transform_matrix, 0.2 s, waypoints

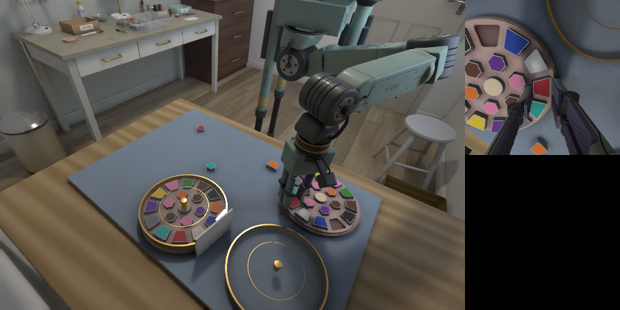R 671 155 828, 0 0 -100, 68 -74 0, 28. Base. Camera 1068 176 1257, -68 -32 -66, -47 88 7
matrix: 0.737 0.676 -0.003 0.671 0.676 -0.737 0.000 0.155 -0.002 -0.002 -1.000 0.828; gripper: 0.028
base: 0.000 0.000 0.000

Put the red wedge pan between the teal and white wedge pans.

matrix: 0.719 0.695 -0.003 0.668 0.695 -0.719 0.000 0.153 -0.002 -0.002 -1.000 0.842; gripper: 0.040
